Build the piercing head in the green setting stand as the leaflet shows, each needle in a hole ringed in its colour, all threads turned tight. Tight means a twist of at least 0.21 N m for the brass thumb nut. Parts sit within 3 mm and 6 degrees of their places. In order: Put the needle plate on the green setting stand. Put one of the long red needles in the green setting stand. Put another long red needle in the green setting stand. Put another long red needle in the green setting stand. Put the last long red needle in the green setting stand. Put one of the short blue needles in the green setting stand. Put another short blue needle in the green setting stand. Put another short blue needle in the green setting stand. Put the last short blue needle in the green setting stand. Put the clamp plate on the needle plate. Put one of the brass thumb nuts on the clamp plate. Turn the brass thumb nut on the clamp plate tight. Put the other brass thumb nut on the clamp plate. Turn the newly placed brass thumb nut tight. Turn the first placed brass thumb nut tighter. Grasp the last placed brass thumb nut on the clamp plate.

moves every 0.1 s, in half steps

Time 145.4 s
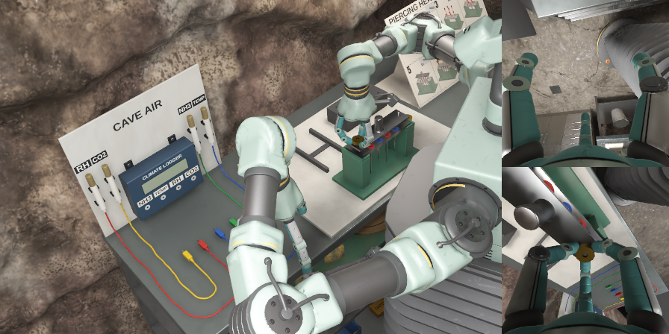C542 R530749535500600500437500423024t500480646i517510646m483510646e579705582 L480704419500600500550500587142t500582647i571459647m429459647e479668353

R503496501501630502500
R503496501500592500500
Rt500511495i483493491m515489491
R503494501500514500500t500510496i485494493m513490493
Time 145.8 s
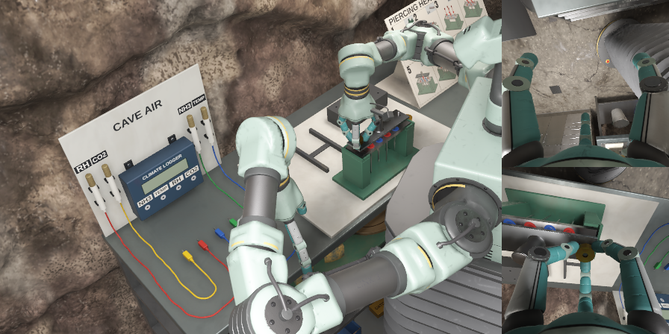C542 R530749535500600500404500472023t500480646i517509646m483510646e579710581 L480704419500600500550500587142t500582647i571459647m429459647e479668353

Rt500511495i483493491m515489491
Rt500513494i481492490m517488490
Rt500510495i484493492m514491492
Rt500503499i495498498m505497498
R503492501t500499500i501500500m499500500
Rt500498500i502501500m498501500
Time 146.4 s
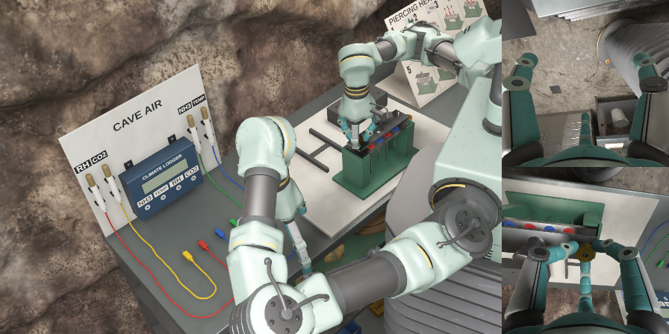C542 R530749535500600500404500473025t500479646i518510647m483510646e579710581 L480704419500600500550500587142t500582647i571459647m429459647e479668353

R503490501t500497500i502502500m497502500
R502482499t500496500i503502500m496502500
R504470501500494500500t500493500i507505499m493504500
R509446507500472500500i506504500
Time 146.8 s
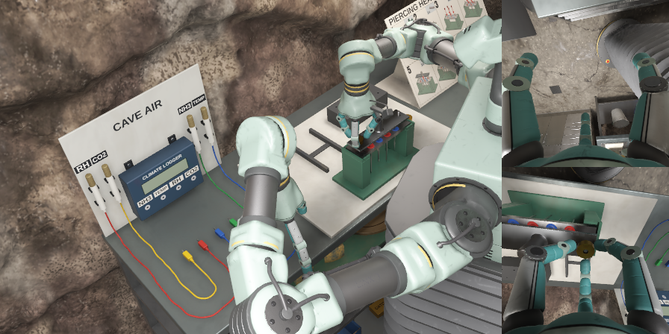C542 R530746535500600500404500473035t500474646i522512647m478512646e578708581 L480704420500600500550500587142t500582647i571459647m429459647e479668353

R518430521500442500500i504503500
R538438546500408500500
R557460571500384500500
R570482587500374500500
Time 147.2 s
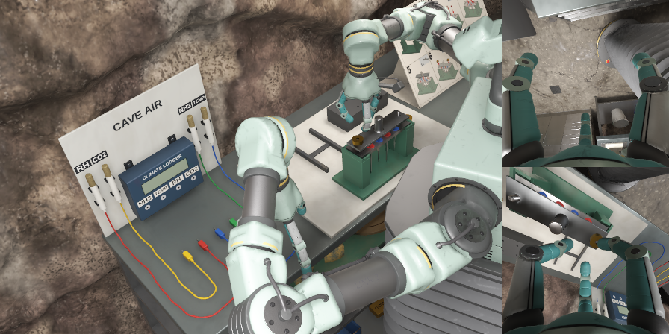C542 R535736542500600500426500433043t500471646i526515646m475515646e587697585 L480704419500600500550500587142t500582647i571459647m429459647e479668353

R572492593500370500500
R571498591502372499500
R568498588502374499500
R567498584502378499500
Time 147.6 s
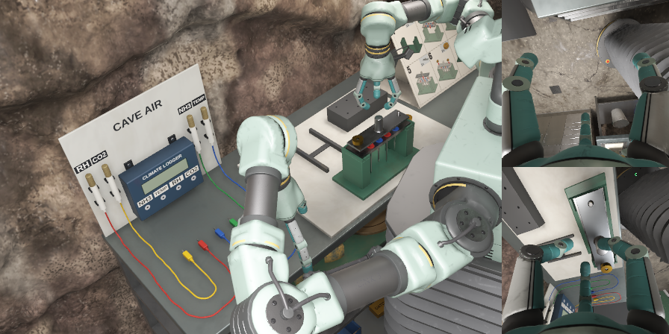C542 R547736558500600500494500400043t500471646i526515646m474515646e609691587 L481704420500600500550500587142t500582647i571459647m429459647e479668353

R564496583500380500500
R563498581500382500500
R563498581502384499500
R563502579502386499500
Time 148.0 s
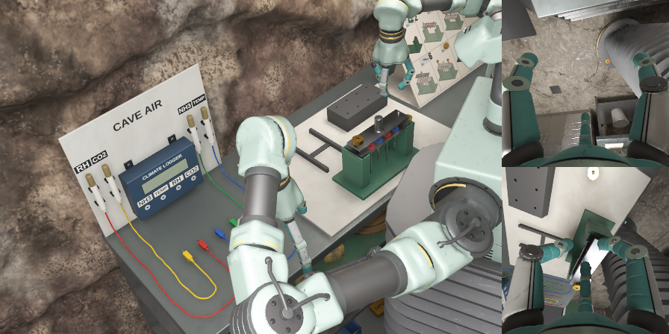C542 R558736572500600500560500420043t500471646i526515646m474515646e626689585 L480704420500600500550500587142t500582647i571459647m429459647e479668353

R563510579502384499500
R563520579502380499500
R559540574502374499500
R552558568502368499500
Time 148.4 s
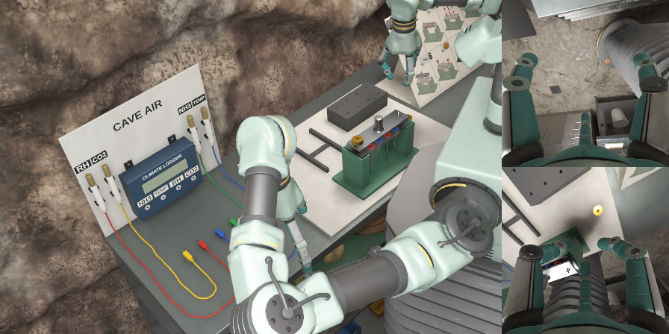C542 R569739586500600500598500479043t500471646i526515646m474515646e638691581 L480704420500600500550500587142t500582647i571459647m429459647e479668353

R542576553500366500500
R531588540500364500500
R521596522500364500500
R510600511502364499500
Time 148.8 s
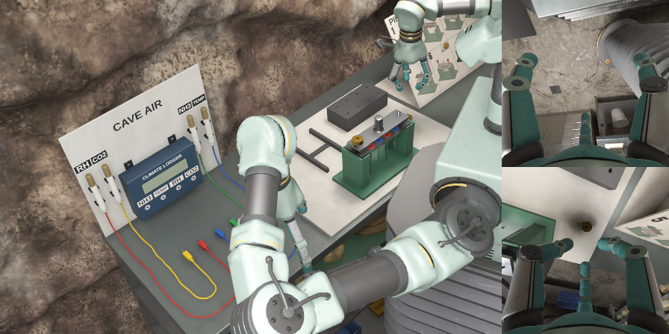C542 R575754595500600499583500556043t500471646i526515646m474515646e643693579 L480704420500600500550500587142t500582647i571459647m429459647e479668353

R505598502503364501500
R501596497501368502500
R501578497501402502500
R501556497500446500500
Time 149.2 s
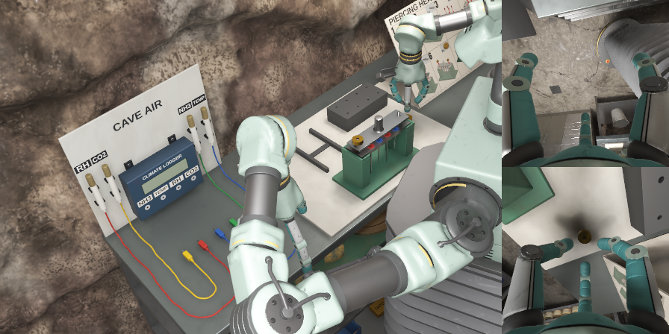C542 R575771595500600500521500598043t500471646i526515646m474515646e642695580 L480704420500600500550500587142t500582647i571459647m429459647e479668353

R501528497
R501510497500496500500
hold
hold
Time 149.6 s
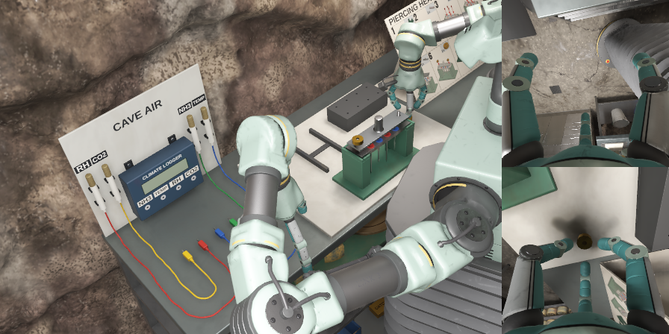C542 R575775595500600500512500599043t500471646i526515646m474515646e641696580 L480704420500600500550500587142t500582647i571459647m429459647e479668353

hold
hold
hold
R499496496
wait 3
R501504497500502500500
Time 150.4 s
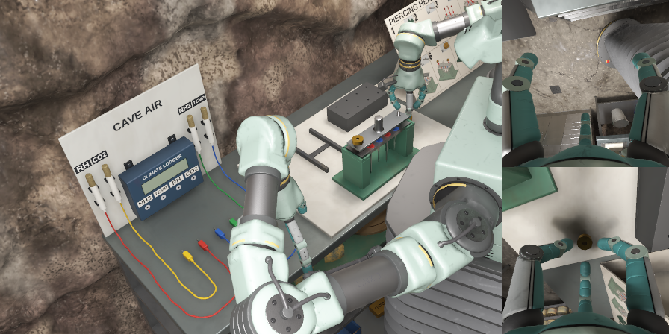C542 R575775595500600500512500599043t500471646i526515646m474515646e641696580 L480704420500600500550500587142t500582647i571459647m429459647e479668353

R501514497500504500500
R503528497
R503536497
R501534497502502499500
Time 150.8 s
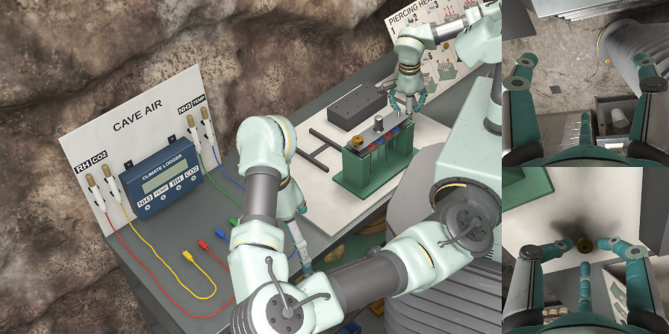C542 R575779595500600500514500599043t500471646i526515646m474515646e640697581 L480704420500600500550500587142t500582647i571459647m429459647e479668353

R501526497
hold
R501504497
hold
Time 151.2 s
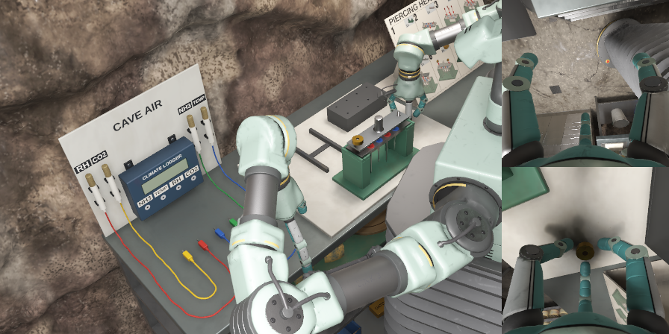C542 R575783595501600501515499599043t500471646i526515646m474515646e639698581 L480704420500600500550500587142t500582647i571459647m429459647e479668353

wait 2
R502498499t500504500i496498500m504498500
hold
R502500499i496498500
R501500497t500503501i496497500m504498500
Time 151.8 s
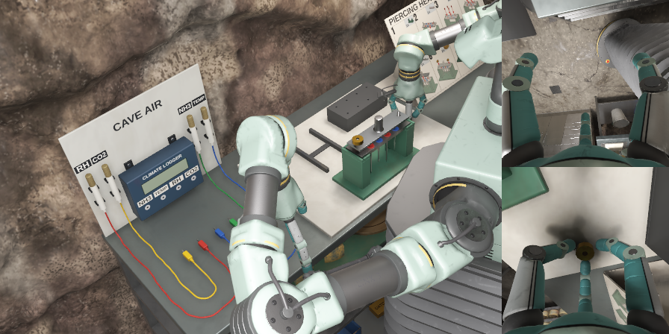C542 R575783595501600501515499599036t500474646i523513647m478513646e639698581 L480704420500600500550500587142t500582647i571459647m429459647e479668353

R501500497t500503501i496497500m504498500
R499500498t500504500i496497500m504498500
Rt500505500i496498500m504498500
R501496497t500505500i496498500m504498500
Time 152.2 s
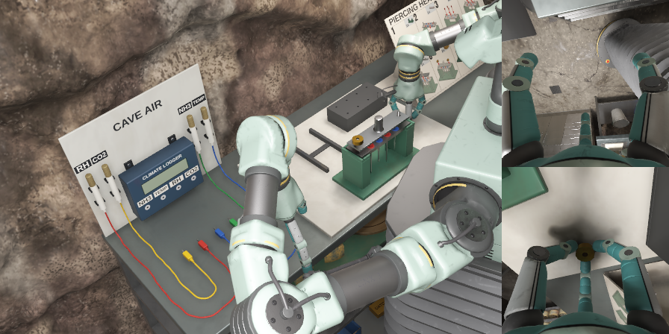C542 R575784595501600501515499599027t500478647i519510647m481511646e639698581 L480704420500600500550500587142t500582647i571459647m429459647e479668353

R501486497t500501500i499500500m500499500
R502472499t500505497i492495496m507495496
R502446499499494503500t500511494i484491491m515491491
R502420499499486503500t500516492i480488488m520488488
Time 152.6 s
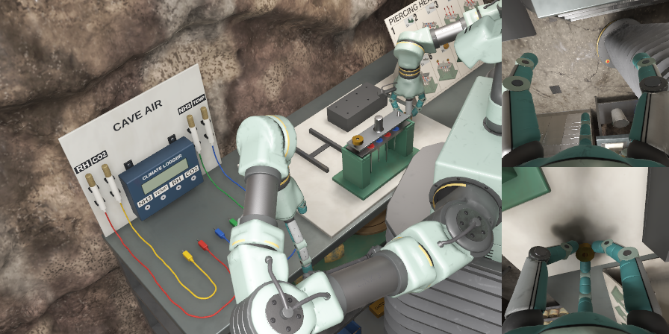C542 R575780595500600500514500599024t500480646i517509646m483510646e640697581 L480704420500600500550500587142t500582647i571459647m429459647e479668353

R501396497500466500500
R501382496500450500500i481490489m519489489
R499376492500438500500
R498374488500434500500
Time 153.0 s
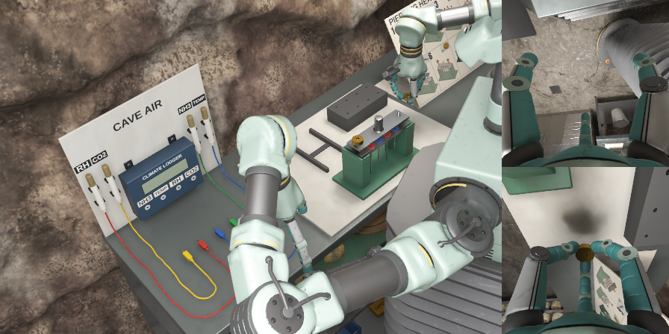C542 R575761595499600500489500599023t500480646i516509646m483510646e644694579 L480704420500600500550500587142t500582647i571459647m429459647e479668353

R492380471500434500500
R483390453500434500500
R474408429499434498500
R465428410499432498500
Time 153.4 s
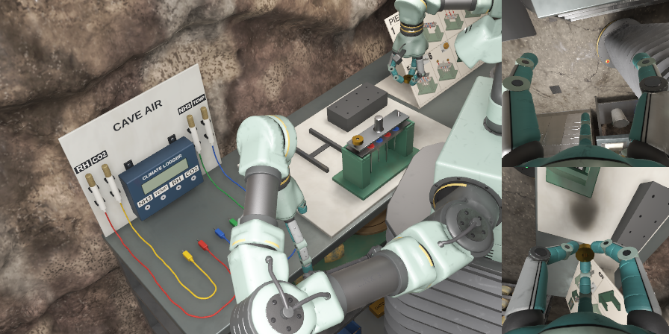C542 R572742588499600500451499587023t500480646i516509646m483510646e642692580 L481704420500600500550500587142t500582647i571459647m429459647e479668353

R460452395499432498500
R458472390500434500500
R461486393500442500500e438486518
R465494404500452500500
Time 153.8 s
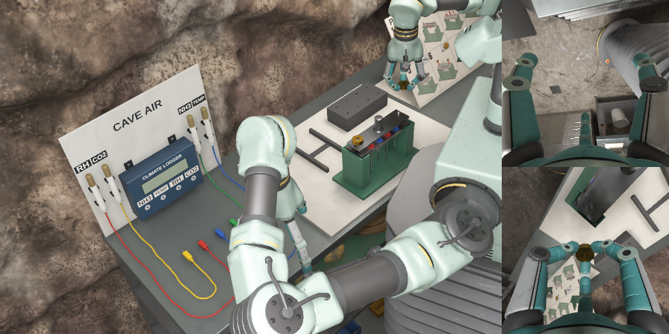C542 R565736570500600500421500561023t500480646i516509646m483510646e633690583 L480704420500600500550500587142t500582647i571459647m429459647e479668353

R473496427500470500500
R483498449
R492498473498496501500
hold
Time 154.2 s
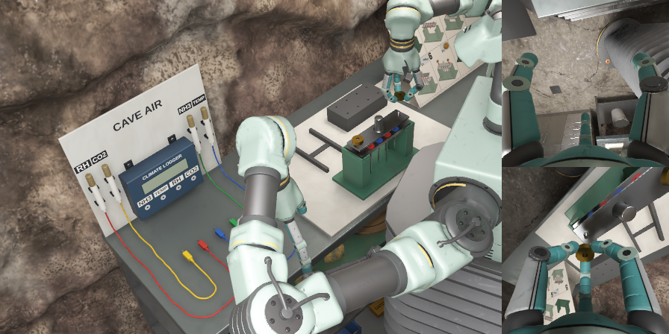C542 R561736560500600501413500550023t500480646i516509646m483510646e626689585 L480704420500600500550500587142t500582647i571459647m429459647e479668353

Ri481491490
hold
hold
R501506497
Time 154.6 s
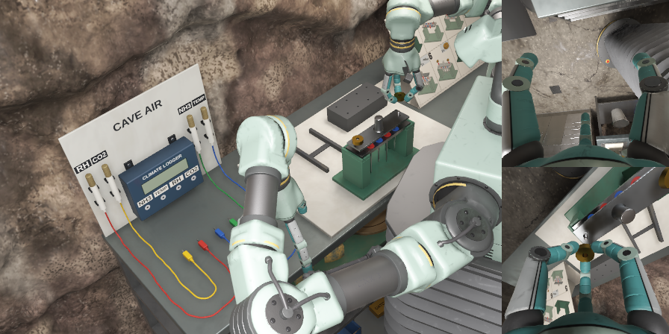C542 R561736559500600500413500550023t500480646i516509646m483510646e626689585 L480704420500600500550500587142t500582647i571459647m429459647e479668353

R499516498
R499532498
R499540498
R501538497
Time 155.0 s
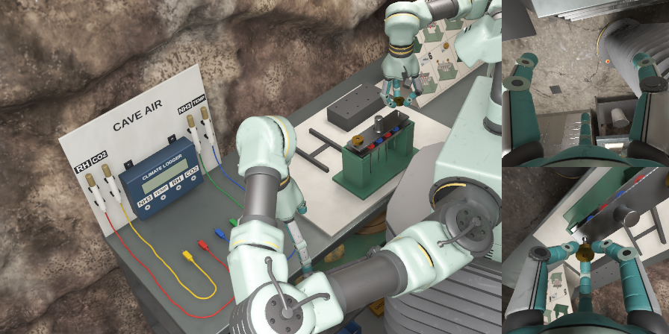C542 R561741559500600500413500550023t500480646i516509646m483510646e626690585 L480704420500600500550500587142t500582647i571459647m429459647e479668353

R501528497
R501518497
R501514497502500499500
hold
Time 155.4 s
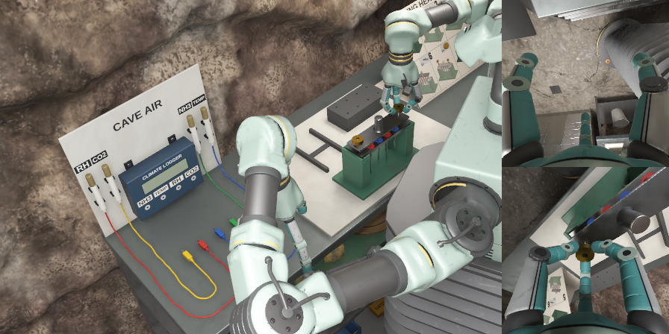C542 R561746559500600500413500550023t500480646i516509646m483510646e626692585 L480704420500600500550500587142t500582647i571459647m429459647e479668353

hold
hold
hold
R502504499
R503508501501508502500
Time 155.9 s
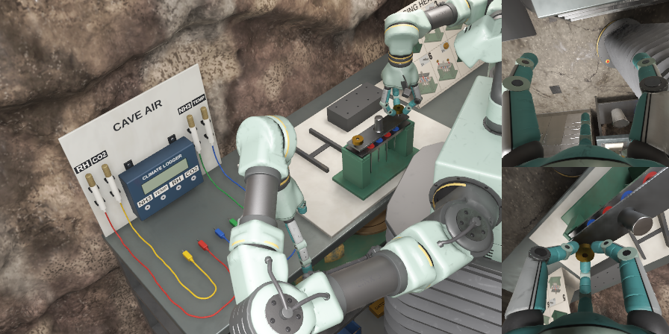C542 R561747559500600500413500550023t500480646i516509646m483510646e626692585 L480704420500600500550500587142t500582647i571459647m429459647e479668353

R503510501498546501500
R502504499498590501500
R502500499500624500500
R502498499500636500500
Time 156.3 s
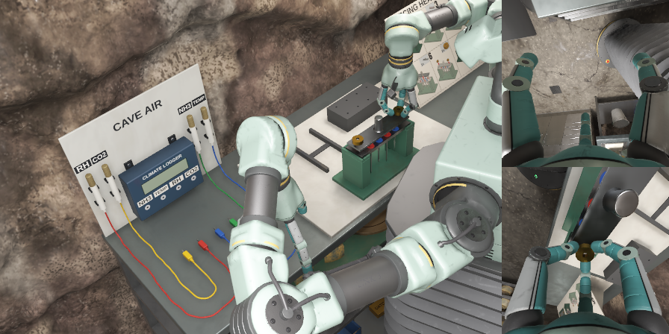C542 R561748559500600500450500587023t500480646i517509646m483510645e626694585 L480704420500600500550500587142t500582647i571459647m429459647e479668353

R502498499500640500500i480492489
R502498499500640500500
R502498499500640500500
R502498499500638500500
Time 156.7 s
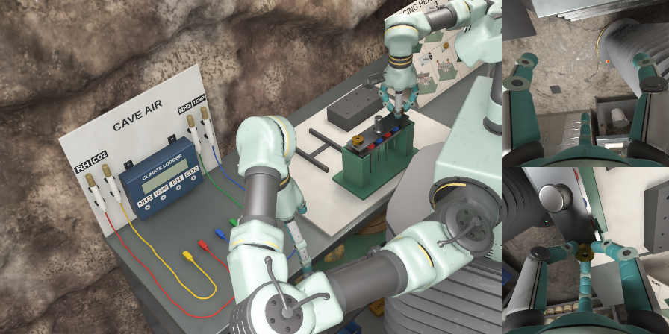C542 R561748560500600500531500595023t500481646i516509646m483510646e626695585 L480704420500600500550500587142t500582647i571459647m429459647e479668353

R501498497501638502500e501504502
R501498497501638502500
R501498497500640500500
R501498497498640501500
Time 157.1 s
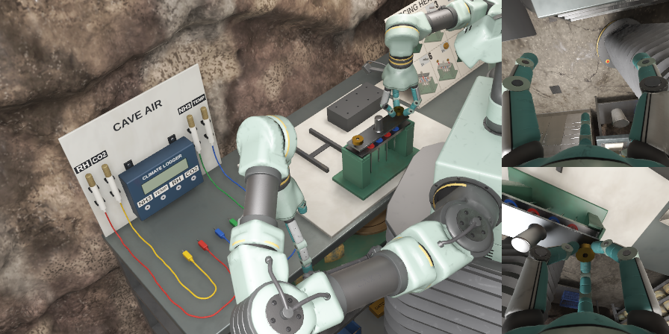C542 R561748560500600500591500541023t500481646i516509646m483510646e626696585 L480704420500600500550500587142t500582647i571459647m429459647e479668353

R501498497500640500500
R501498497500638500500
R501498497500638500500
R501498497500638500500
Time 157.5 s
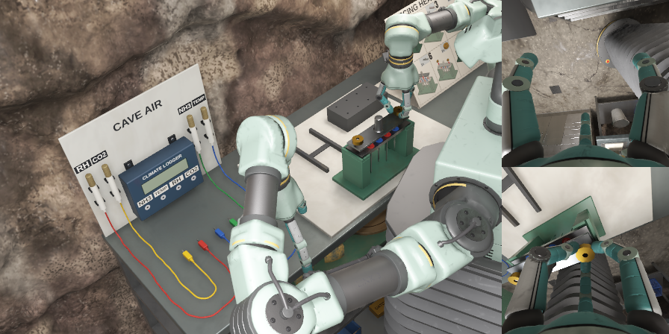C542 R561748560500600500592500460023t500481646i516509646m483510646e626698585 L480704420500600500550500587142t500582647i571459647m429459647e479668353

R501498497500640500500
R499498498500640500500
R499498498501640502500
R499498498501638502500
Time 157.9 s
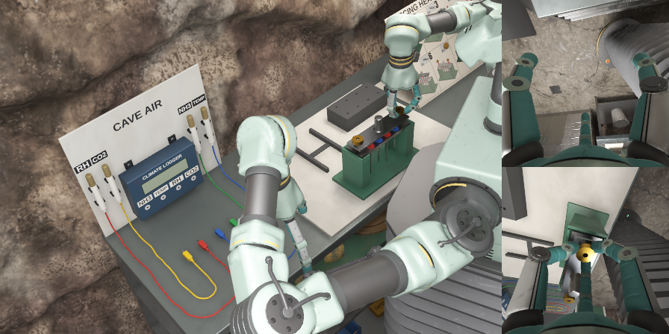C542 R561748560500600500532500405023t500481646i517509646m483511646e625700585 L481704420500600500550500587142t500582647i571459647m429459647e479668353

R499498498501638502500
R499498498500640500500i479493489m518488489e492512501
R499498498500640500500
R499498498500640500500
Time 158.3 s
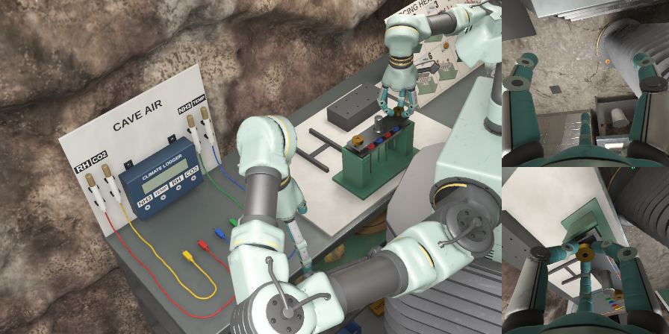C542 R561748559500600500451500413023t500481646i516509646m483510646e625702585 L480704420500600500550500587142t500582647i571459647m429459647e479668353

R499498498501638502500
R499498498501638502500
R500498500501638502500
R500498500498632501500
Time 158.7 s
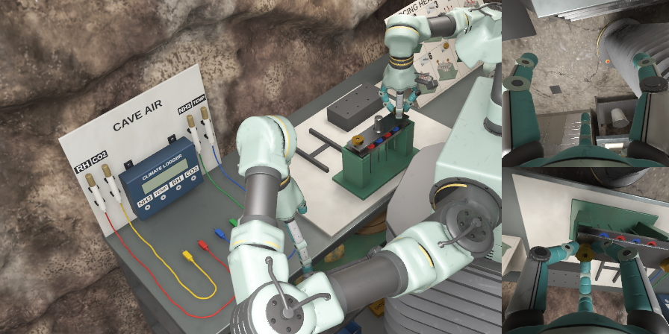C542 R561748559500600500403500477023t500481646i516509646m483510646e624706584 L480704420500600500550500587142t500582647i571459647m429459647e479668353

R500496500498594501500
hold
hold
hold
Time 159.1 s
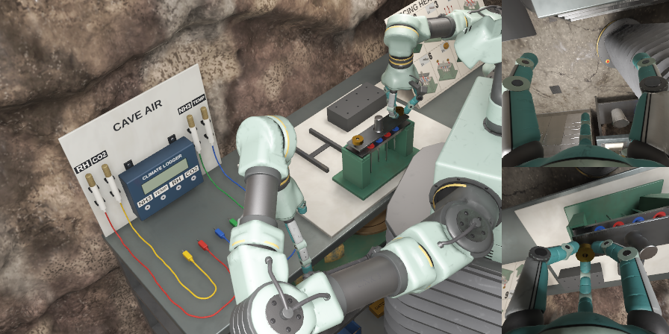C542 R561748559500600500400500508023t500481646i516509646m483510646e624708584 L480704420500600500550500587142t500582647i571459647m429459647e479668353

hold
R500498500502496499500t500507497i489496495m510494495
R500498500502486499500t500501500i499500500m501500500
R500498500500446500500t500498500i501501500m499501500
R500498500500404500500t500498500i502501500m498502500
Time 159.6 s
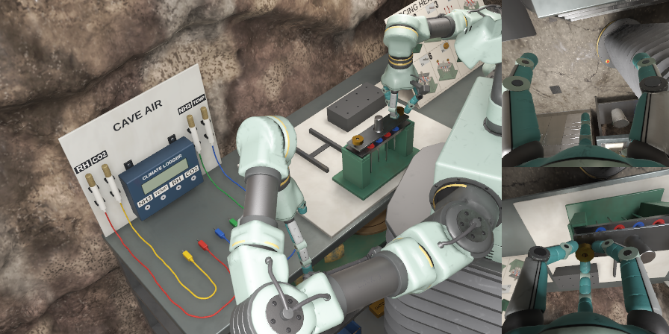C542 R561748559500600500400500491027t500478646i518510646m481510646e624707584 L480704419500600500550500587142t500582647i571459647m429459647e479668353

R500498500500374500500t500497500i503502500m497502500
R502498499501364502500t500496500i505503500m496503500
R504498499500362500500t500495500i505503500
R504498499500360500500t500497500
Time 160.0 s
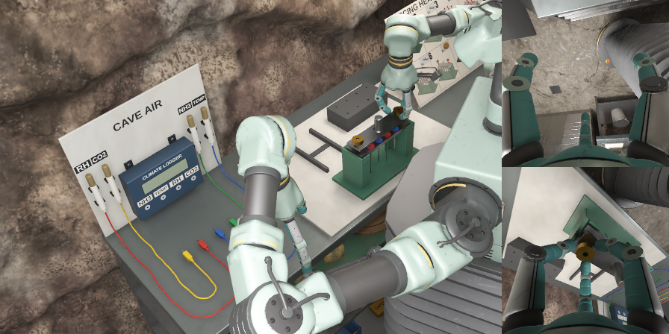C542 R561748560500600500437500422036t500473646i522513646m478513646e625704585 L480704420500600500550500587142t500582647i571459647m429459647e479668353

R503496497502360499500m498501500
R501496497500362500500
R501498497500362500500
R502498499500362500500
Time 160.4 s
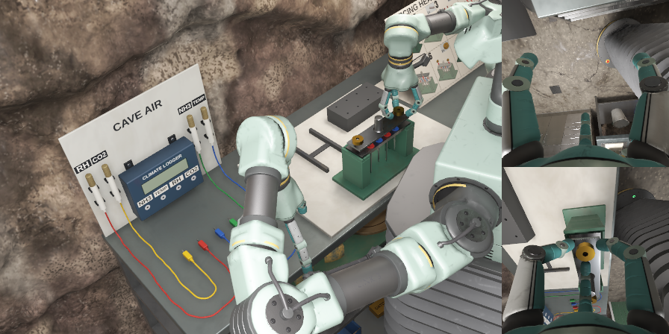C542 R561748559500600500516500401039t500473646i523514646m476514646e625701585 L480704420500600500550500587142t500582647i571459647m429459647e479668353

R502498499501360502500
R502496499501360502500
R502498499500360500500
R502498499502362499500
